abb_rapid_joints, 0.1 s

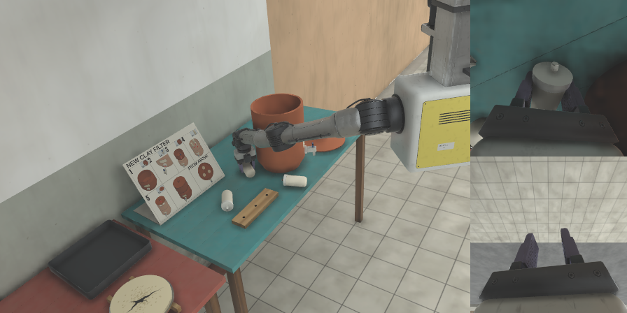R joints 126 69 -117 105 104 -94 -27, 464 -417 394, 0 1 -100, 87 -49 0, 42. L joints 53 53 -65 32 84 -68 -10, 512 674 24, 3 0 -100, 26 -97 0, 47. Torso joints 334. Base. Camera -1151 639 1086, 86 4 -51, -3 -99 -14
T_ROB_R: MoveAbsJ [126.3,69.0,-116.7,105.3,104.3,-93.5,-26.8], vmax, fine, tool0;
T_ROB_R: g_MoveTo 41.9;
T_ROB_L: MoveAbsJ [53.2,53.5,-65.0,32.2,83.9,-67.7,-10.0], vmax, fine, tool0;
T_ROB_L: g_MoveTo 47.2;
Set_torso [334.2];
Set_base [0.0,0.0,0.0];

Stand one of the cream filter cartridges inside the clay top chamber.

T_ROB_R: MoveAbsJ [125.2,66.9,-116.1,105.7,105.4,-91.9,-26.0], vmax, fine, tool0;
T_ROB_R: g_MoveTo 67.9;
T_ROB_L: MoveAbsJ [54.5,55.4,-67.8,35.0,85.6,-68.1,-8.6], vmax, fine, tool0;
T_ROB_L: g_MoveTo 42.3;
Set_base [0.0,-0.1,0.0];
